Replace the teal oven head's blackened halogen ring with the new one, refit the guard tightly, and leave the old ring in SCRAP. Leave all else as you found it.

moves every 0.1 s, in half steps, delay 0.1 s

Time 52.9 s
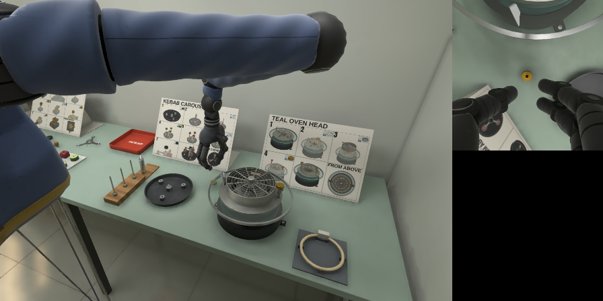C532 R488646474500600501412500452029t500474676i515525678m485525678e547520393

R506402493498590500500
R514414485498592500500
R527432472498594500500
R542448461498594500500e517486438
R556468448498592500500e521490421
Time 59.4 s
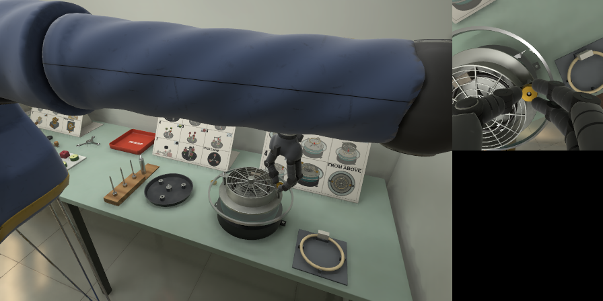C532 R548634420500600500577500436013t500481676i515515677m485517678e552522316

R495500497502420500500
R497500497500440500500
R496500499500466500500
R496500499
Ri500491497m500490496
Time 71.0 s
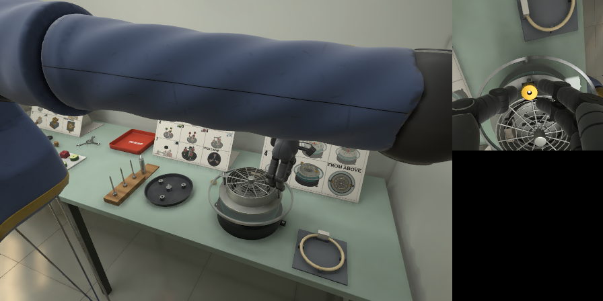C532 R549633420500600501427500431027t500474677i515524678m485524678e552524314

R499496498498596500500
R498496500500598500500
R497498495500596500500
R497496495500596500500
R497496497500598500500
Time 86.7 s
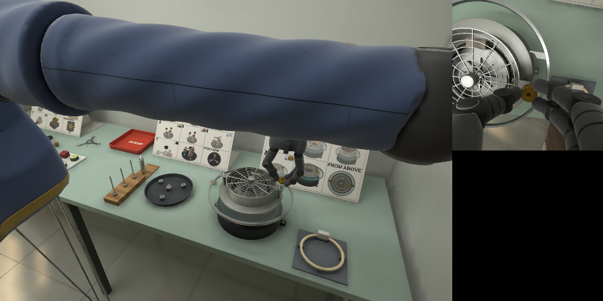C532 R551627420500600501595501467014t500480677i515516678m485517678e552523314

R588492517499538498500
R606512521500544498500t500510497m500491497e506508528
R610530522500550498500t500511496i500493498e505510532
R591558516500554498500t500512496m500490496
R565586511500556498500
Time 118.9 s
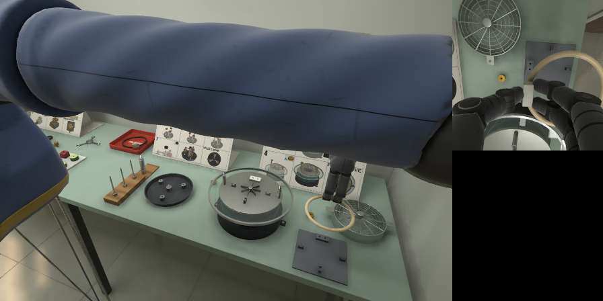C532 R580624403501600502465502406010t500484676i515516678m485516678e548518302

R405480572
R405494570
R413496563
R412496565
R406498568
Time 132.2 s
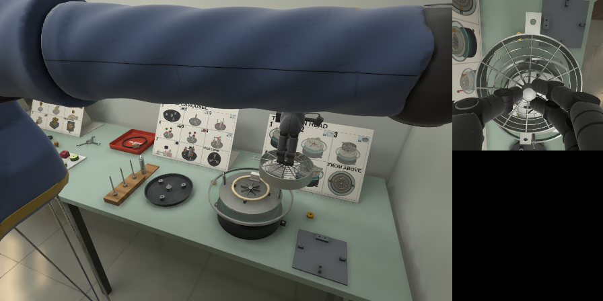C532 R546613427502600501464502407010t500481676i515515677m485514678e553514320

R380498510497498503500
R403522510e505480538
R431548506e505488530
R462560503e504502517
R484562498
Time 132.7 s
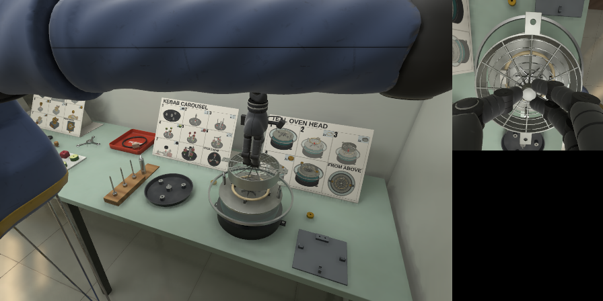C532 R524621429501600500465500406010t500481676i515515677m485514678e555512329

R496546499
R497532497
R497514497
hold
hold
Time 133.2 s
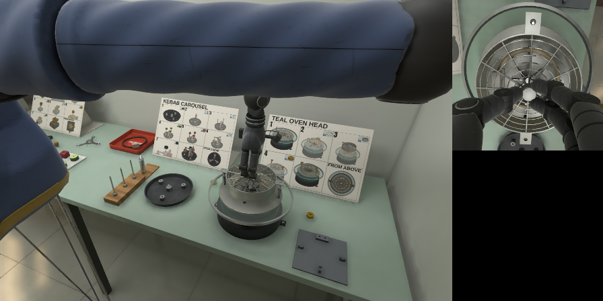C532 R524630429500600500465500406010t500481676i515515677m485514678e555514331

R496496499
R496498499
R497500497500502500500
R497504497
R499506498
R498508500
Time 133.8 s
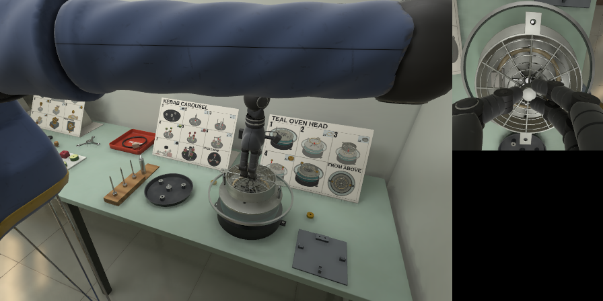C532 R524631429500600500464500407010t500481676i515515677m485514678e555514331

R496508499
R496508499
R496506499
R496506499
R496506499
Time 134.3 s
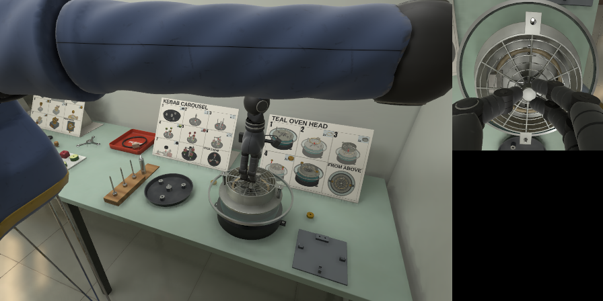C532 R524634429500600500464500407010t500481676i515515677m485514678e555515332

R496508499
R496508499
R496496499
hold
hold
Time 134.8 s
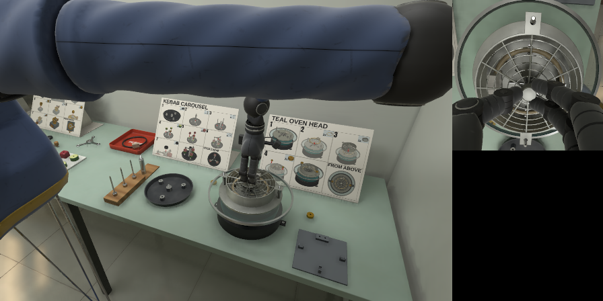C532 R524635429500600500464500407010t500481676i515515677m485514678e555515332

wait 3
Rt500514495i500489496m500489496
Rt500506498i500495498m500495498
Rt500499500i500501500m500501500
Rt500498500i500502500m500502500
Rt500497500i500503500m500503500
Rt500497500i500503500m500504500
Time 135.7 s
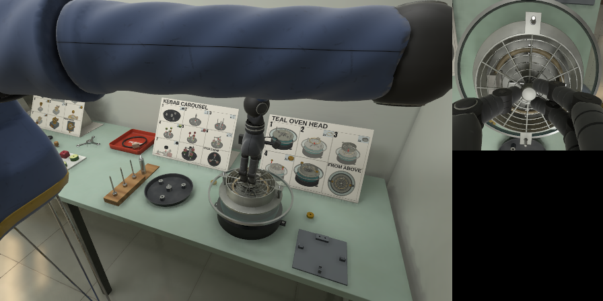C532 R524635429500600500464500407015t500479676i515517678m485516678e555515332

Rt500493500i500508500m500510500
Rt500493500i500509500m500508500
Rt500493500i500506500
hold
Rt500499500
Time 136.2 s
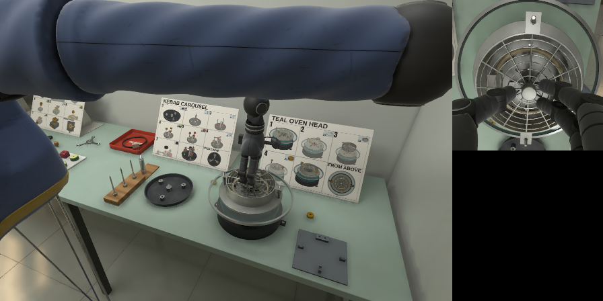C532 R524635429500600500464500407032t500470676i515526678m485525678e555515332

Rt500503500i500498500m500498500
R496494499t500510498i500493498m500493498
R496480499500492500500t500516495i500488496m500488496
R496460501500480500500t500499501i500502501m500503501
R481450518500462500500i500506502m500507502
R459450544500448500500
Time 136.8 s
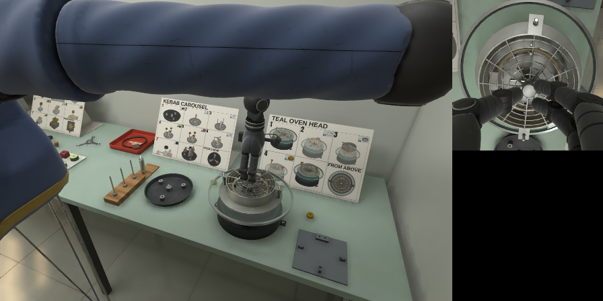C532 R524630430500600500473500404019t500479675i515520677m485520677e555514332

R438466570500440500500t500497501
R427488583500440500500e497480615
R421500590500442500500
R421502590500442500500
R422506586500440500500
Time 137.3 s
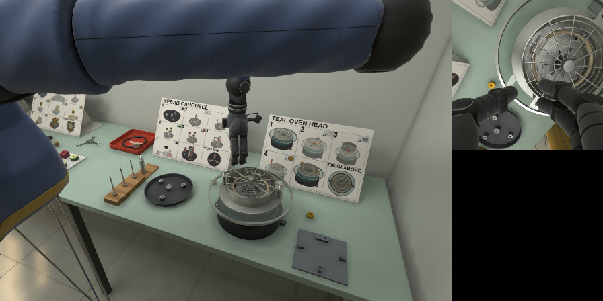C532 R507625450500600500527500404029t500473676i515525678m485525678e554509363

R422512586502438500500e478494616
R428534577502434500500
R438560570502428500500
R456582547502432500500
R476588525502440500500
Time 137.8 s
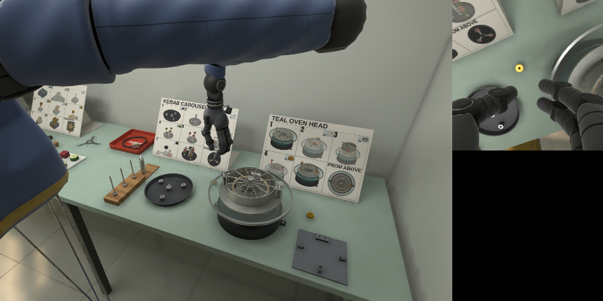C532 R489636472500600499578499437029t500473676i515525678m485525678e547512393

R490584506502452500500
R499572498504462501500e496532509
R499554496504472501500
R499538498502480500500
R499522498502488500500
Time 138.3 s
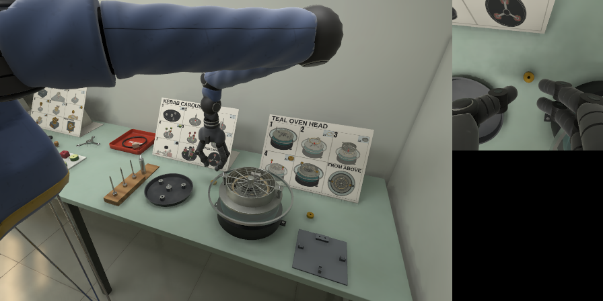C532 R487655474500600500596500471029t500473676i515525678m485525678e545520398

hold
hold
hold
hold
hold
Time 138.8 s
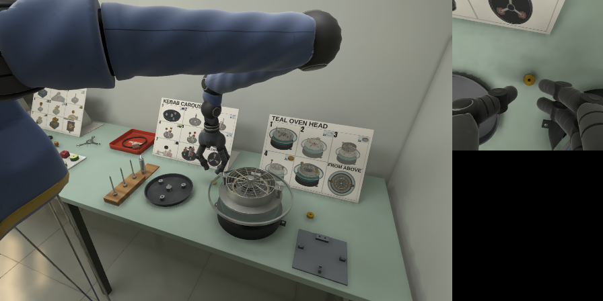C532 R488657474500600501597500474029t500473676i515525678m485525678e546521398

hold
R499498498
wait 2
R498522500
R498548500498502500500
R498564500
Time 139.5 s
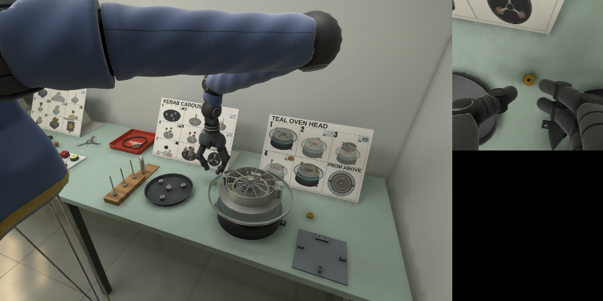C532 R488661474500600500597500474029t500473676i515525678m485525678e545524399

R498562500e490532516
R498550500
R498534500
R497516497
hold
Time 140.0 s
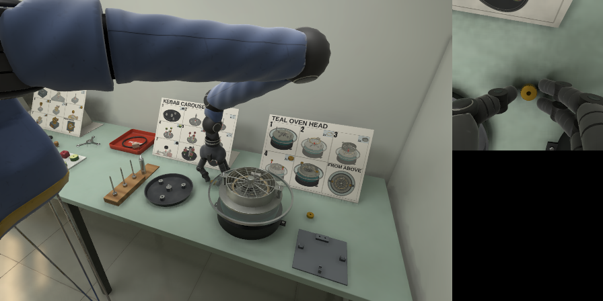C532 R488675474500600499596500473029t500473676i515525678m485525678e543530402

hold
hold
R498496500t500505500i500495500m500495500
hold
R499496498502498500500t500505500m500495500
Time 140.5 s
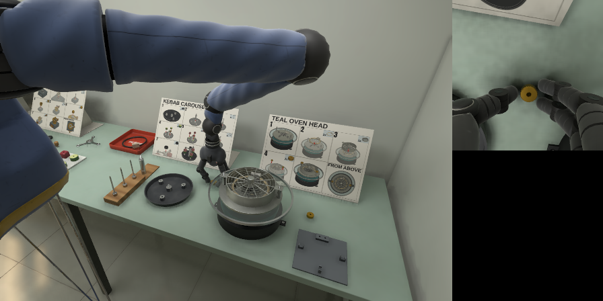C532 R488675474500600500596500473023t500477677i515522678m485522678e543530402

Rt500505500i500495500m500495500
Rt500505500i500495500m500495500
Rt500499500m500499500
Rt500502499i500499499m500498499
Rt500507497i500497498m500495498
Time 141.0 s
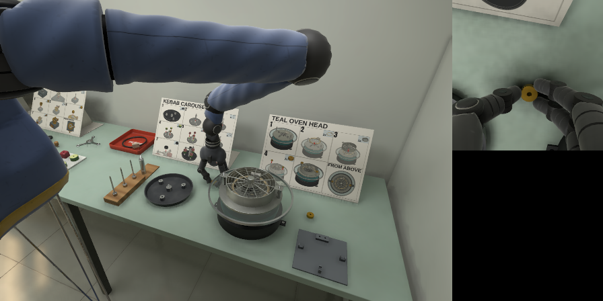C532 R488675474500600501597500474017t500478677i515518678m485519678e543530401

Rt500511496i500495498m500493497
R498496500i500494498
R498494500i500493498m500493498
R496488499
R496472499500498498500
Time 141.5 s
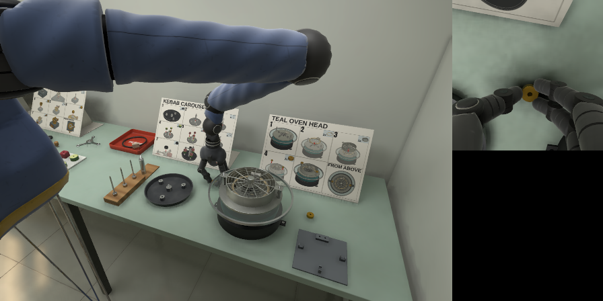C532 R488674474500600500597500474014t500481676i515518678m485518678e544529401

R496454499500492498500t500509497
R498432500500488500500
R498412500500484500500
R498396500498482500500i500492497m500492497e510442484
R497384497498478500500e509436481
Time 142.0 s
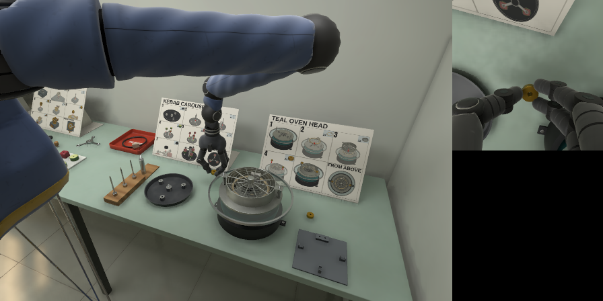C532 R488655474500600501599500486014t500481676i515518678m485518678e546519397

R499380494498478500500e510434474
R504380482498476500500
R512394458498472500500
R521414431498470500500
R528444408498474501500
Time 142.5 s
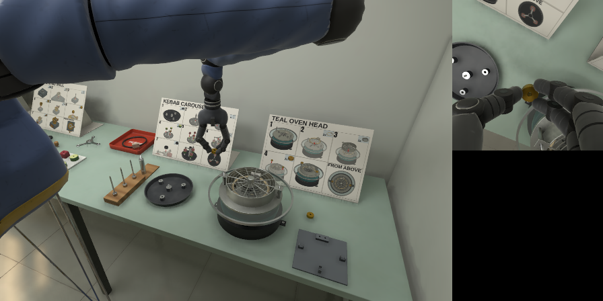C532 R491627465501600501600499510014t500481676i515518678m485518678e550504382

R531470396498476501500e525496389
R530488400498478500500e522504390
R527496412498482500500e515514401
R521510431498486500500e511518420
R514520450498490500500e504518448
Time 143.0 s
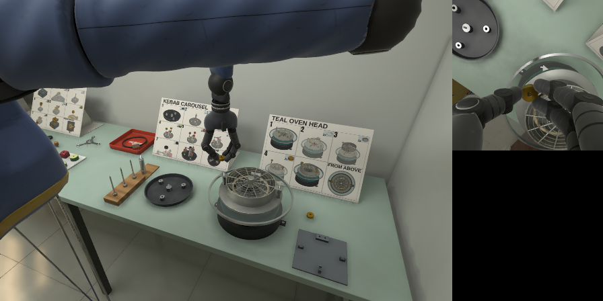C532 R499625441500600501596500528014t500481676i515518678m485518678e555505356

R505524472
R501524488
R499514496498500500500
hold
hold
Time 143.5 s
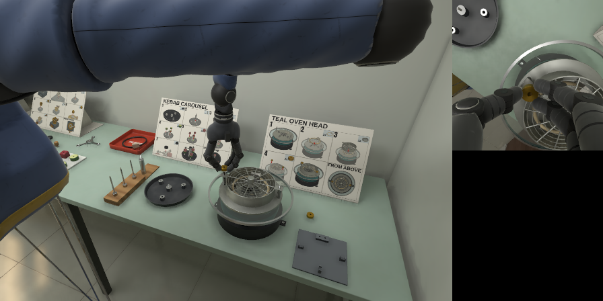C532 R500630438500600500595500530014t500481676i515518678m485518678e555508353

hold
R496496499
R496496501
hold
R496496501
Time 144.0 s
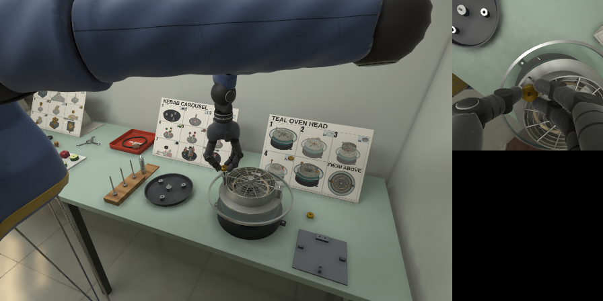C532 R500630438500600500595500530014t500481676i515518678m485518678e555508353

hold
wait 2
R497498497
R497500497
R499502498
R499506498
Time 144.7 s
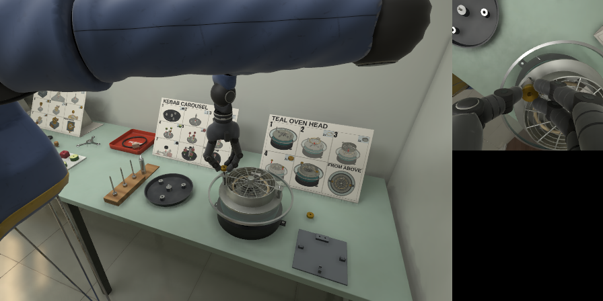C532 R500630438500600500595500530014t500481676i515518678m485518678e555508354

R497508497
R497508497502498500500
R496506499
R496504499
R498504500
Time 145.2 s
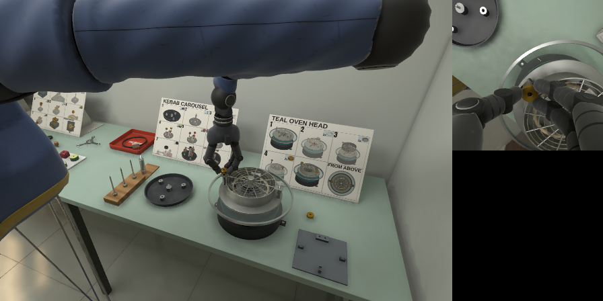C532 R500633438500600501595500531014t500481676i515518678m485518678e555509353

R498506500
R496506499
R496506499
R496496499
hold
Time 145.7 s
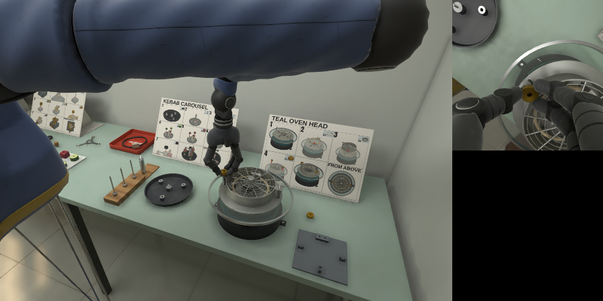C532 R500634438500600501595500531014t500481676i515518677m485518677e555510353

hold
hold
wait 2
R498498500498516500500
R498496501498534500500
R498496501500554500500
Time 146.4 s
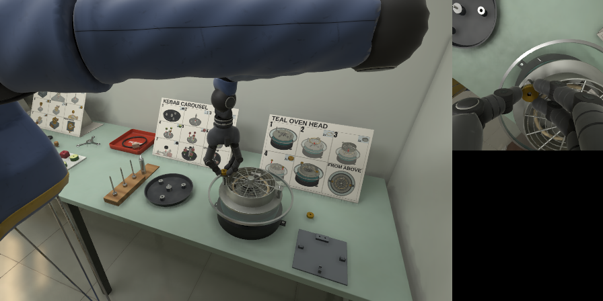C532 R500634438500600500597500523014t500481676i515518677m485518677e555510354

R498498501500568498500
R500496500500582498500e498502500
R500496502500592500500
R500496502500598500500
R500496500500596498500e499504498
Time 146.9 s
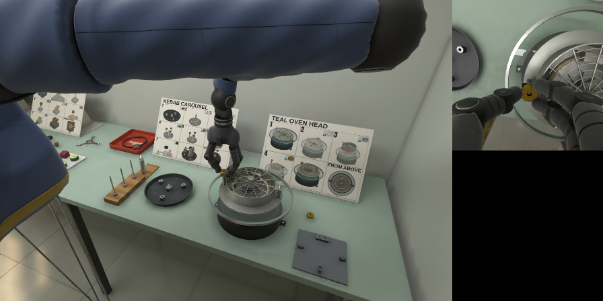C532 R500634438500600500588500453014t500481676i515517677m485517677e555511354

R500496500499598498500
R498496500500598500500t500511496m500494498
R498498500500596500500e502502490
R500496498500596498500
R499498498499596498500
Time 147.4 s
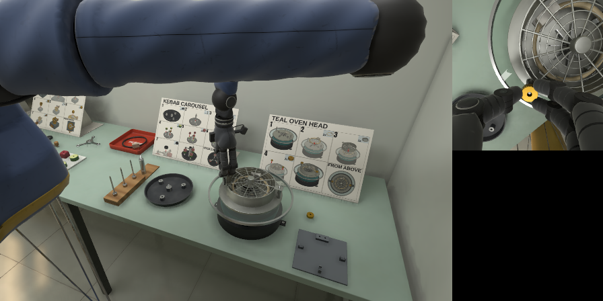C532 R500634439500600500518500402014t500481676i515518677m485518678e555511354

R499496498498598500500
R499496498500598500500
R499496496500596498500
R497496495500596498500
R497496497500596500500
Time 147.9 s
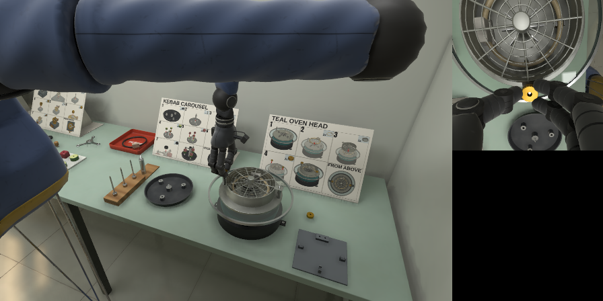C532 R501634438500600500435500424014t500481676i515518677m485518678e555514353

R497496497500598500500
R497496497498596500500
R497496497498596500500
R495496497500596500500
R495496497500596498500
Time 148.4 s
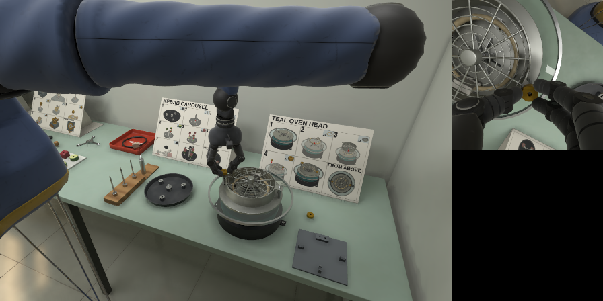C532 R501634438500600500400500495014t500481676i515518677m485517678e555516352

R495496497500596498500
R494496499500598500500
R494496499500598500500
R494496499500598500500
R494496501500596500500
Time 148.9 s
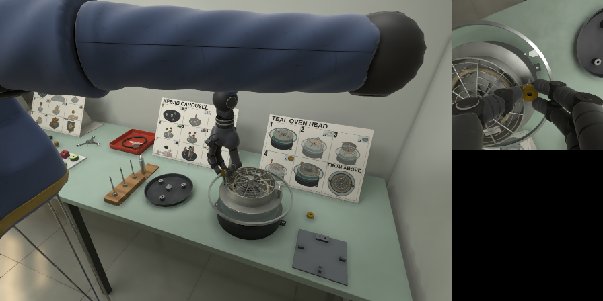C532 R501634437500600500441500581014t500481676i515518677m485517678e555519350

R494496501500598500500
R494496501500596500500
R496496501500596500500
R496496501500594498500
R496496501500582498500
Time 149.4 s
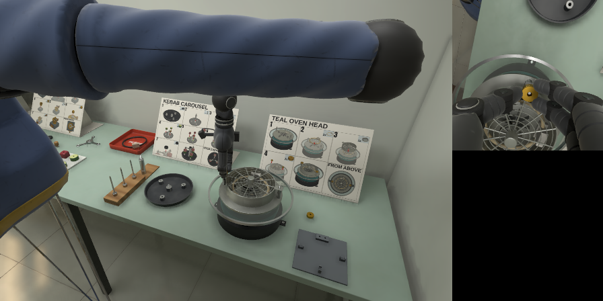C532 R500634437500600500526500596014t500481676i515518677m485517678e555521350

R496496501500562500500
R498496501500534500500
hold
hold
R496496499500500500500
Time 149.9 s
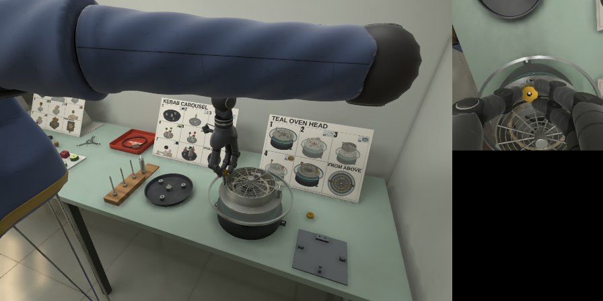C532 R500634437500600500561500580014t500481676i515518677m485517678e555522350

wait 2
R498496500
Rt500509496i500494498m500495498
R498496500500494500500t500504498i500497499m500498499
R498496501500484500500t500499500i500501500m500501500e501492496
R498494501500466500500t500498500i500502500m500502500e502478499
R498492500500446500500t500498500i500503500m500504500
